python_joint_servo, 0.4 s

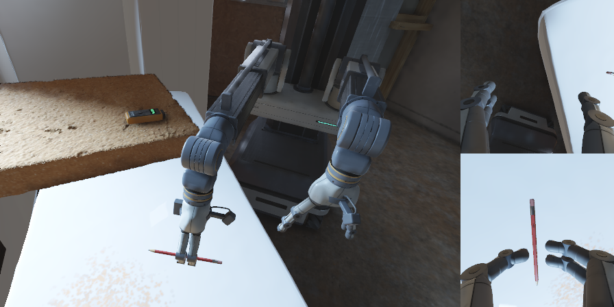R joints -1 88 269 0 -76 -10, 789 -154 398, 20 1 -98, 96 20 20, 22, tips 0 -20 129, 12 19 131, -12 19 131. L joints -6 96 223 0 -96 116, 686 98 487, 0 0 -100, 34 -94 0, 126, tips 0 75 145, 12 -74 147, -12 -74 147. Torso joints 153. Camera 1096 -20 923, -79 -19 -58, -31 95 11
right.servo_j([-0.020, 1.536, 0.269, 0.006, -1.330, -0.180])
right.gripper.move(0.022)
right.move_thumb(0.000, -0.020, 0.129)
right.move_index(0.012, 0.019, 0.131)
right.move_middle(-0.012, 0.019, 0.131)
left.servo_j([-0.112, 1.680, 0.223, 0.002, -1.682, 2.026])
left.gripper.move(0.126)
left.move_thumb(0.000, 0.075, 0.145)
left.move_index(0.012, -0.074, 0.147)
left.move_middle(-0.012, -0.074, 0.147)
torso.move(0.153)

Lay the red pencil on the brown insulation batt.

right.servo_j([-0.020, 1.534, 0.269, 0.006, -1.328, -0.180])
right.move_thumb(0.000, -0.020, 0.130)
left.servo_j([-0.112, 1.680, 0.223, 0.002, -1.683, 2.026])
torso.move(0.152)
